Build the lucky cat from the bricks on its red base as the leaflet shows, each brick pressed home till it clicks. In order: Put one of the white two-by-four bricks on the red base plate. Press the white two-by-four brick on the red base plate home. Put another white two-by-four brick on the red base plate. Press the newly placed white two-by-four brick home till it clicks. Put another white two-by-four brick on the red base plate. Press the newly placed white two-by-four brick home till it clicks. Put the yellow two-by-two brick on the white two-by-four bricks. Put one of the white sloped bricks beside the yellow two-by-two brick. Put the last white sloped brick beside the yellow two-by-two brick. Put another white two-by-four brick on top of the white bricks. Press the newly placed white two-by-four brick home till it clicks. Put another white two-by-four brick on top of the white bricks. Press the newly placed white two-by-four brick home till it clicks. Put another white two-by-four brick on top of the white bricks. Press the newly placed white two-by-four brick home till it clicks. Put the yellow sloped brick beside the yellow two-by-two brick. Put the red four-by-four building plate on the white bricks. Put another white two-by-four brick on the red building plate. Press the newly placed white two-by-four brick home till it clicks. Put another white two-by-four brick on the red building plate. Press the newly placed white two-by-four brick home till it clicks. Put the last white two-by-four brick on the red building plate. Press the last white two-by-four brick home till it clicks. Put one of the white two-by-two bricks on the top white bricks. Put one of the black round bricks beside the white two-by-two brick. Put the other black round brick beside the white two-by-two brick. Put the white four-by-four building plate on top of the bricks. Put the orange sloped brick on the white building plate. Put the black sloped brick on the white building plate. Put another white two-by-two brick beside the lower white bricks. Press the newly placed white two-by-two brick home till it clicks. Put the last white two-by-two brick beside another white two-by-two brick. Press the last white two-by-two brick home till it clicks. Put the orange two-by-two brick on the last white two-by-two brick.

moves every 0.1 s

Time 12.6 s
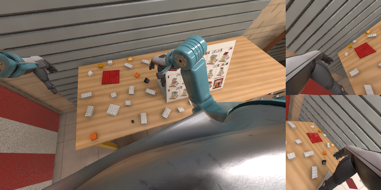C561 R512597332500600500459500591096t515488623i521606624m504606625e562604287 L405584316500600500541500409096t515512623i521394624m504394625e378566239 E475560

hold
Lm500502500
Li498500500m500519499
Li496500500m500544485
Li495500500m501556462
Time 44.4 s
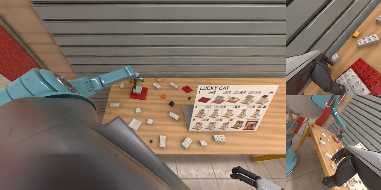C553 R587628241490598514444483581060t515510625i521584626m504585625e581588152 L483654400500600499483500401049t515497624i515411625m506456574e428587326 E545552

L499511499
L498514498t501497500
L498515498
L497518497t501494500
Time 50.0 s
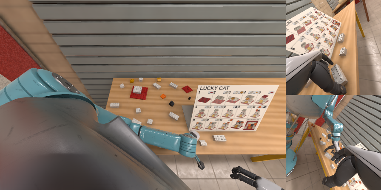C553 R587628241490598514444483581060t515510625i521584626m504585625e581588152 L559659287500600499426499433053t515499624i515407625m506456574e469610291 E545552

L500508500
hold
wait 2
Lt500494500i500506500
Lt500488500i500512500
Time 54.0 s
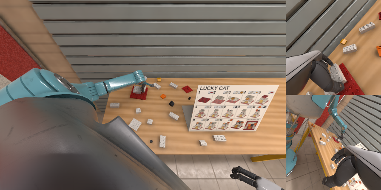C553 R587628241490598514444483581060t515510625i521584626m504585625e581588152 L497652386500600500483500401040t515491624i515417626m506455563e431591323 E545552

L501507501
L501509502500501500500
L501509501
L499509500
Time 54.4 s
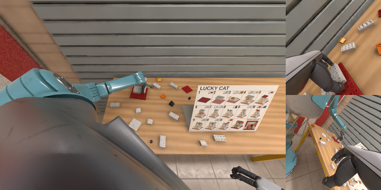C553 R587628241490598514444483581060t515510625i521584626m504585625e581588152 L497655386500600500482500402040t515491624i515417626m506455563e432592322 E545552

L498508500
L498507500
L499506500
L500504501
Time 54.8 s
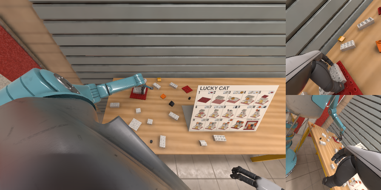C553 R587628241490598514444483581060t515510625i521584626m504585625e581588152 L497658386500600500482500402040t515491624i515417626m506455563e433593322 E545552

hold
L499501499
L499501498
hold
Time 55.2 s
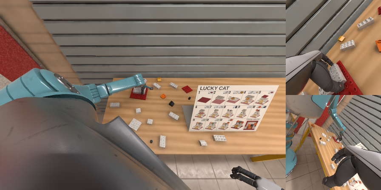C553 R587628241490598514444483581060t515510625i521584626m504585625e581588152 L497658386500600500482500402040t515490624i515417626m506455563e433593322 E545552

L500501501
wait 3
L500500500t500495500i500505500
L500499500t500499500i500499500
Lt500501500
Lt500502500i500499500
L500499501t500503500i500498500
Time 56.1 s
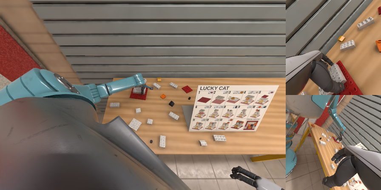C553 R587628241490598514444483581060t515510625i521584626m504585625e581588152 L497658386500600500482500402042t515492624i515415626m506455563e433593322 E545552

L500497501t500503500i500497500
L500489501t500503500i500497500
L501481502m500501503
L503482513i500498500m500502507
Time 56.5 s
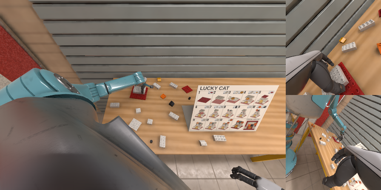C553 R587628241490598514444483581060t515510625i521584626m504585625e581588152 L497654387500600500482500402047t515495624i515412626m506455563e432592323 E545552

L504489523m500502508
L504500523m500501507
L503507517m500500505
L502509509
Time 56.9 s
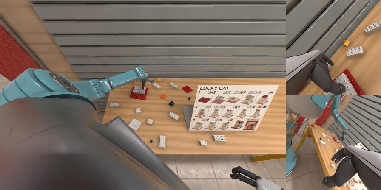C553 R587628241490598514444483581060t515510625i521584626m504585625e581588152 L498652395500600500482500402047t515496624i515411626m506457572e437591326 E545552

L501509503m500499502
L500509500
L498509499
L498512499
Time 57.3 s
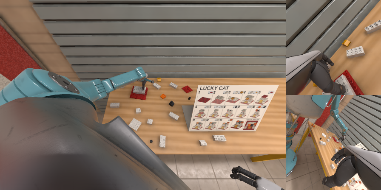C553 R587628242490598514444483581060t515510625i521584626m504585625e581588152 L499654397500600500482500402049t515497624i515411626m506456574e439591327 E545552

L497515499t500498501
L497516498t500496501
L497519497
L497522496t501494501
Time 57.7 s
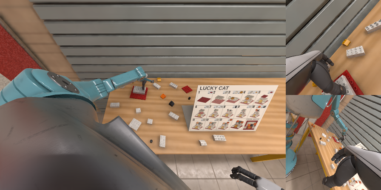C553 R587628242490598515444482581060t515510625i521584626m504585625e581588152 L499655398501600498482498402050t515499624i515411626m506456574e440591327 E545552

L498523496t501494501
L495524496t501492501
L492523496
Lt502490501
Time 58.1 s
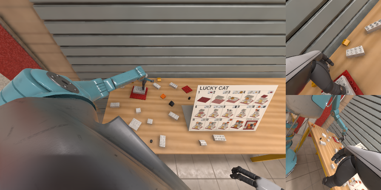C553 R587628242490598515444482581060t515510625i521584626m504585625e581588153 L499656398501600497482497402051t515500624i515411626m506456574e441591328 E545552

L494522495t501490501
L496517495t500489501
L498510496t500489501
L499503497t500490501
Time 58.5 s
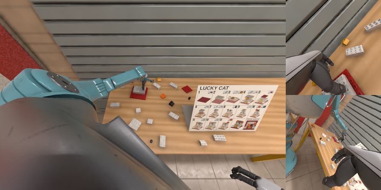C553 R587628242490598514444483581060t515510625i521584626m504585625e581588152 L498655397500600496482496402048t516496624i515411626m506456574e440591327 E545552

L500496498
L500491500e492497501
L500488500t499500500
L500491500t499506500
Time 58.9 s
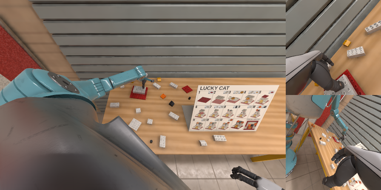C553 R587627241490598514444483581060t515510625i521584626m504585625e581587152 L498652396500600499482499402040t516488625i515411626m506456574e438590327 E545552

hold
Lt500505500
Lt500503499
L499499500t500500499i500501499
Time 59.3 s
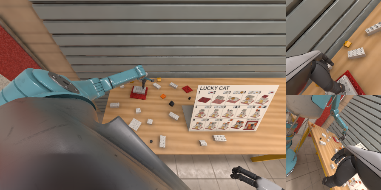C553 R587628241490598514444483581060t515510625i521584626m504585625e581587152 L498651396500600500482500402046t515495625i515411626m506456574e437590327 E545552

L496495502t500494500i500506500
L491490506t500489500i500510500
L481488514t500497500i500502500
L471489521500502500500t500494500i500505500m500500498
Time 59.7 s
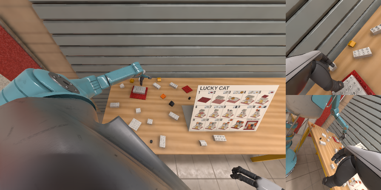C553 R587628241490598514444483581060t515510625i521584626m504585625e581587152 L493647400500600500482500402036t515488624i515417626m506456574e434587328 E545552

L462493527t500499500m500500501
L458498530500502500500t500497500i500505500m500500501
L462502528500502500500t500497500
L468505523500502500500t500497500i500504500m500500499
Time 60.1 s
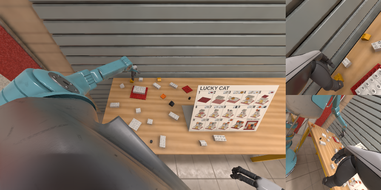C553 R587628241490598514444483581060t515510625i521584626m504585625e581587152 L477646412500600500478500402031t515485624i515422626m506456574e429582331 E545552

L479509514t500499500i500501500m500501500
L488510507t500498500i500503500m500500499
L496507503t501500500i500499500m500500501
Lt501500500
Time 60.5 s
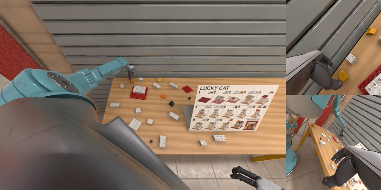C553 R587628241490598514444483581060t515510625i521584626m504585625e581587152 L472649415500600500478500403028t515483625i515424626m506456574e430581332 E545552

Lt500501500i500499500
hold
L500502499
L500507500500501500500
L500513501500502500500
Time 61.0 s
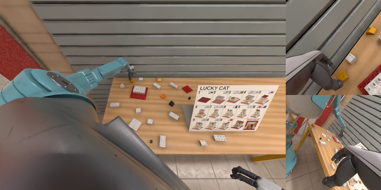C553 R587628241490598514444483581060t515510625i521584626m504585625e581587152 L472651415500600500477500403029t515484625i515423626m506456575e431582332 E545552

L501518500500502499500
L500519500
L500517500
L500513500
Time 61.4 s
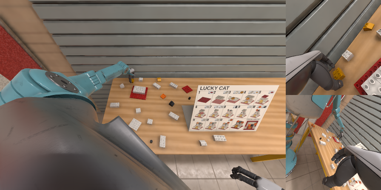C553 R587628241490598514444483581060t515510625i521584626m504585625e581587152 L472658415501600500476500403030t515484625i515423626m506456575e435584331 E545552

L500508499
hold
L500500500
hold
Lt500497500i500503500
Lt500491500i500509500
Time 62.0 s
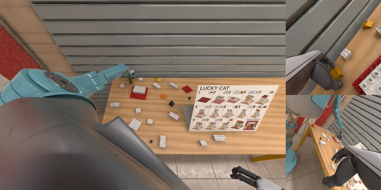C553 R587628241490598514444483581060t515510625i521584626m504585625e581587152 L472660415500600500476500403029t515484625i515423626m506456575e437584331 E545552

Lt500488500i500513500
Lt500488500i500513500
Lt500489500i500506500
Lt500499499i500504499m500500499
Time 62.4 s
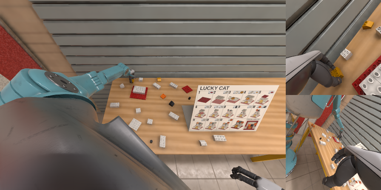C553 R587628241490598514444483581060t515510625i521584626m504585625e581587152 L472660415500600500476500403016t515475625i515432627m506456575e437584331 E545552

Lt500495498i501508497m500500497
Lt501493497i502512496
L500499500t501490497i502509497m500500497
L500490500t501488497i501509498m500500497
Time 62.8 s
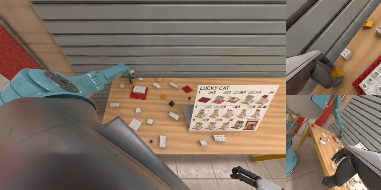C553 R587628241490598514444483581060t515510625i521584626m504585625e581587152 L472660415500600500476500403016t515476624i515435625m506456572e436584331 E545552

L500481499500501500500t501488498m500500497
L503476491500507500500t501489498i501510498m500500497
L507476482500515500500
L510482473500525500500m500500497
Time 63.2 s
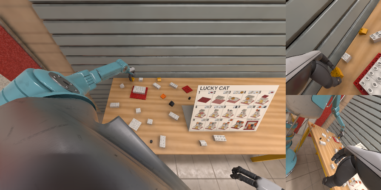C553 R587628241490598514444483581060t515510625i521584626m504585625e581587152 L473651411500600500466500406015t515475624i515433626m507456568e427581331 E545552

L511489468499534500500
L512494467499538500500
L512495469500539500500m500500497
L511497469500539500500
